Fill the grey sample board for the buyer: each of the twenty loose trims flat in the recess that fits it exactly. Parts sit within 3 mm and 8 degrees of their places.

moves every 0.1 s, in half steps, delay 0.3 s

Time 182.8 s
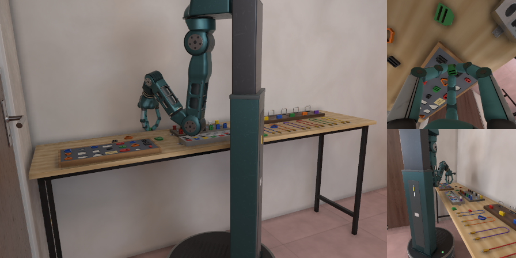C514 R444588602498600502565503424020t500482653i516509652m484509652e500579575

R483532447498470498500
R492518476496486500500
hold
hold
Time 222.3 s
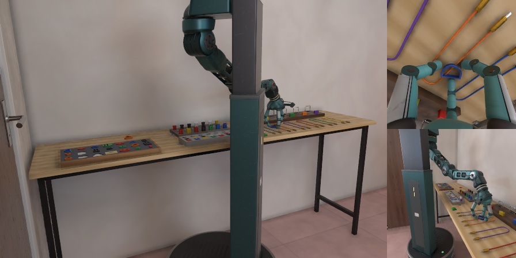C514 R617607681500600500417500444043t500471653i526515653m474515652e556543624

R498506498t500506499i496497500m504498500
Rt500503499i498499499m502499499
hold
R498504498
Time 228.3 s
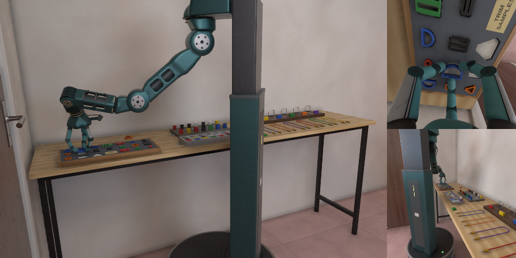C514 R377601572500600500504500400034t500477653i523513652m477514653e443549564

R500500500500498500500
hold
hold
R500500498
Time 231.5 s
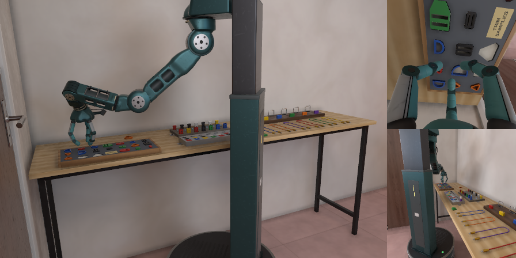C514 R380595580499600500496500400042t500470652i525515652m475515653e444551568

R555500609501526516500
R558500615503528514500
R560502614505530510500
R557502613502530504500
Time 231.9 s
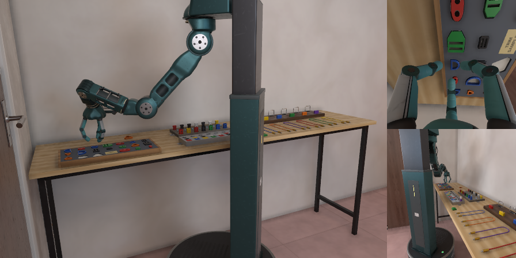C514 R389594598489599502481500402042t500470652i525515652m475515653e454560576

R555500613500530500500
R556500615500532498500
R556506615497530492500
R551512607495528486500
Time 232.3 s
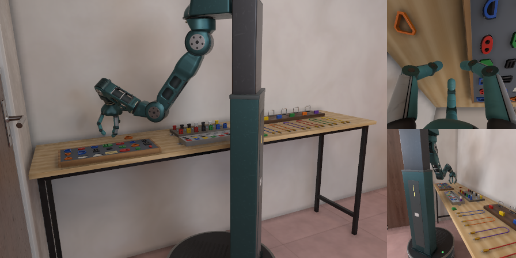C514 R401595622485599506461499408042t500470652i525515652m475515653e461564586

R535522580491520483500
R521530549489514481500
R509522521
R502508506498502496500
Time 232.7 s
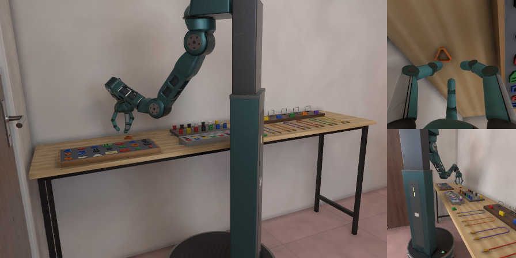C514 R411597643494600503444500417042t500470652i525515652m475515653e460561598

hold
hold
hold
hold
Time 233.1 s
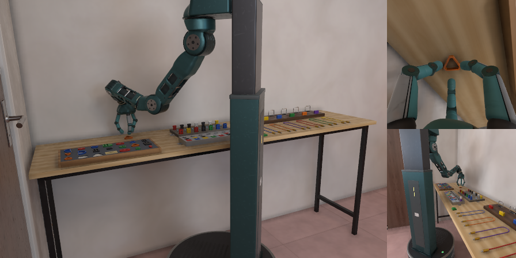C514 R412600646500600500441500419042t500470652i525515652m475515653e459558600

R500520500
R500536500
R500538498
R500526500
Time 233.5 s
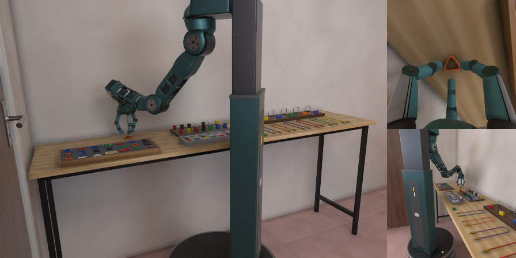C514 R412601646499600500441500419042t500470652i525515652m475515653e459559600

R500514500
hold
hold
Rt500504500i496498500m504497500
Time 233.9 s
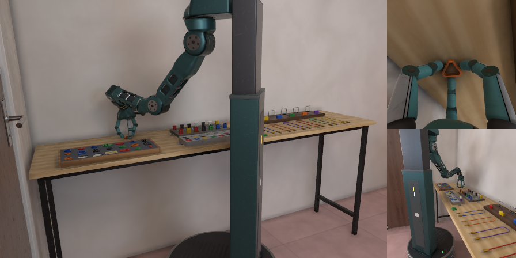C514 R412607645499600500441500419042t500470652i525515652m475515652e459559600

hold
Rt500504500
Rt500504500i496498500m505497500
Rt500504500i496498500
Rt500504500m504497500
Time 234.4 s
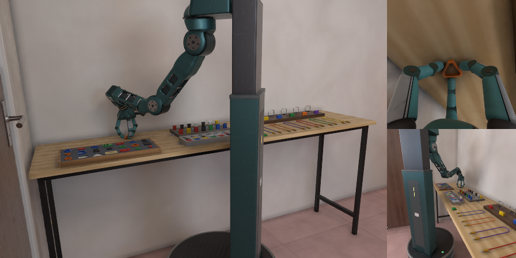C514 R412607645499600500441500419036t500474652i522513652m477513653e460559600

Rt500501500i499499500m502499499
Ri499499499
R500500500
R500496500m502499499
R500480498500498498500
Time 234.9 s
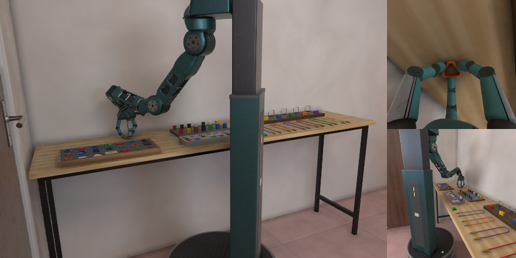C514 R412607645499600500441500419031t500476653i520512652m480512653e460559600

R500458494500496500500
R494444474500482500500
R488442441500462500500
R484456409500442500500
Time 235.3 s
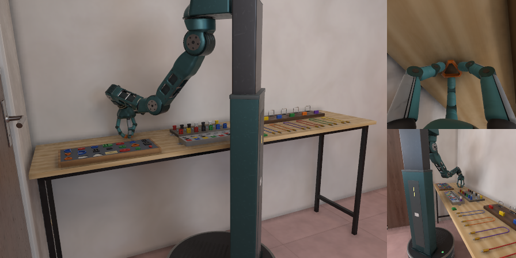C514 R412603645500600500443500418031t500476653i521512652m480512652e459559600

R481474393500432500500
R479492391500428500500
R479498391500426500500
R479500391500426500500
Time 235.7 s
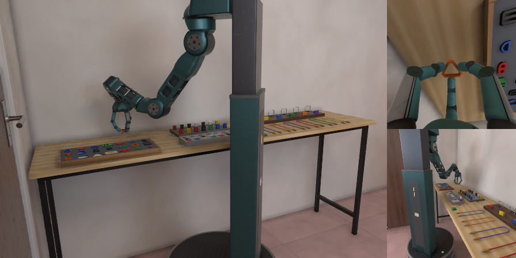C514 R409594629500600500475500403031t500476653i521512652m480512652e461564591

R479500393500426500500
R479500393498426500500t500501499
R479500393498426500500
R479500395498428500500
